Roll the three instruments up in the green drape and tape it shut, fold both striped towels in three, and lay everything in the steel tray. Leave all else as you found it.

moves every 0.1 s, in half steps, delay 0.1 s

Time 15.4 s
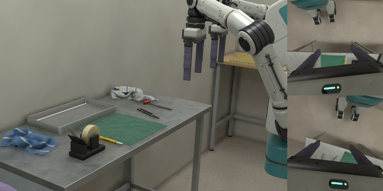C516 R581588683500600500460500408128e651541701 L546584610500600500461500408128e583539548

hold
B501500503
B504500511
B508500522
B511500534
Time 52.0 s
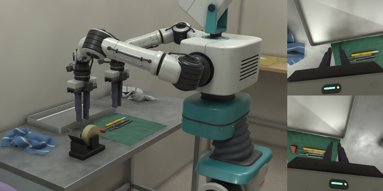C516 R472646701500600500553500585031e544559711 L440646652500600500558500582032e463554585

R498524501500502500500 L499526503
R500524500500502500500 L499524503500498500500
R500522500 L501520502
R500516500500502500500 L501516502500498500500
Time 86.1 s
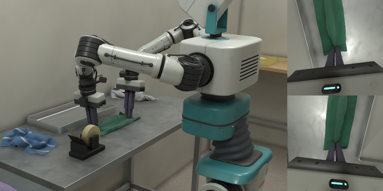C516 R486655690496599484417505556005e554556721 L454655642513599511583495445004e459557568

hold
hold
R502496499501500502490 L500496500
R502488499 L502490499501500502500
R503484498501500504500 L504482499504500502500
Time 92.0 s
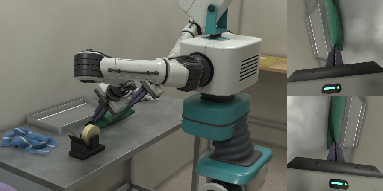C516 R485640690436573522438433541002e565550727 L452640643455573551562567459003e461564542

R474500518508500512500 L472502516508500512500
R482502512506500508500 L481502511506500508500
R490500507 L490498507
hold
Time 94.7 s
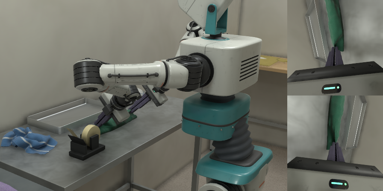C516 R489646688433570524441429539002e563557728 L456646640452570553559571461003e461570541

hold
hold
hold
hold
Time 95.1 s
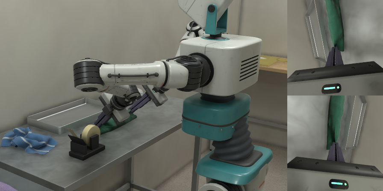C516 R489645688432570524441429539002e563557728 L456646640452570553559571461003e461570541

R497486502 L497486502
R490470507501500502500 L490470507501500502500
R480458514502500503500 L480458514
R470450520502500503500 L470452520502500503500
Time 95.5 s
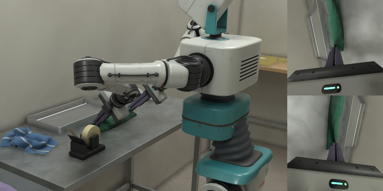C516 R488642688432569525441429539002e564555728 L455642641451569553558571461003e461568541

R462454526502500503500e512466497 L460454527e497470507
R454462529502500503500e507472495 L455462531502500503500e497472514
R448474533503500505500e502486496 L449474532503500505500e494484516
R447484536e498496497 L446484535503500505500
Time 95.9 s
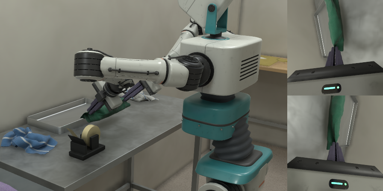C516 R480633694431567526443427538002e566549727 L447633647450567554557573462003e461562542

R446492537503500505500e493502497 L446492537
R446496537 L446496537502500503500
R448502533503500505500 L448500533503500505500
R453506530 L453506530503500505500
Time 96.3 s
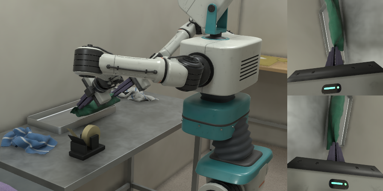C516 R469630701429565527445425536002e565549726 L437631654448565555555575463003e460561547

R469516521502500506500 L467516523503500505500
R484522511 L484524511
R499520503 L500522500
R510514493 L509514492
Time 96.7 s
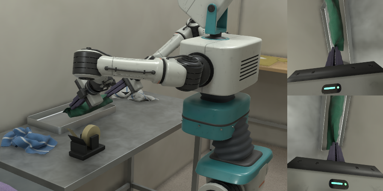C516 R460634707427562528448423535002e562554726 L428634660446563557553577464003e459565552

R516512489e501500502 L515510487501500502500
R520510486 L520510486
R520508486 L520508486
R521508488 L520508486499500498500e502498492
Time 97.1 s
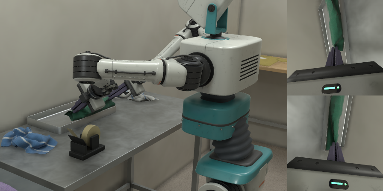C516 R463637705427562528448422535002e562555726 L431637658446562557552578465003e459567550

R520508486499500498500 L520510486e501496494
R520508486 L520510486499500498500
R518512488501500497500 L518510488
R518514490 L518514488499500498500
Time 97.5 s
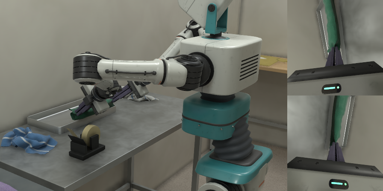C516 R467638702427563528447423536002e563556727 L435639655447563557553577464003e459567548

R516514491 L515514490
R512514492 L512514492
R508512494 L508512494
R505508497 L505508497
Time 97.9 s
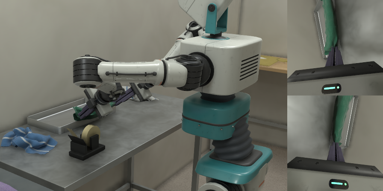C516 R471642700428563528447423535002e562558727 L438641653447563557553577464003e459569547

R502504499 L502506499
hold
R500500500
hold
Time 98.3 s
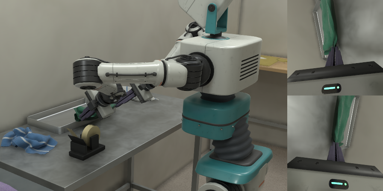C516 R471643699428563528446423535002e562559727 L439643652447563557553577464003e459570547

hold
hold
hold
hold
